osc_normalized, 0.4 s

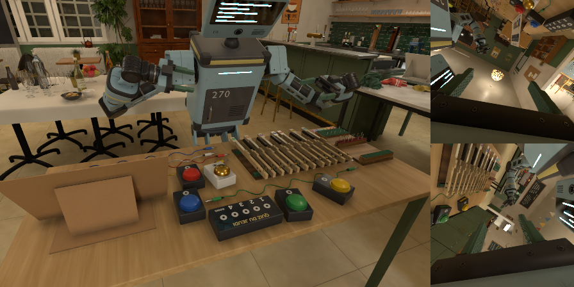R 326 -257 397, 7 97 -23, -68 21 70, 64. L 422 228 357, 6 -100 -5, 96 7 -28, 110. Base. Camera 1194 -468 602, -83 30 -47, 33 94 2

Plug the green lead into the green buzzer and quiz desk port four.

[0.356, 0.128, -0.205, 0.667, 0.601, -0.236, 0.52, 0.209, 0.166, -0.168, -0.692, 0.596, 0.176, 0.24, 0.000, 0.000, 0.000]
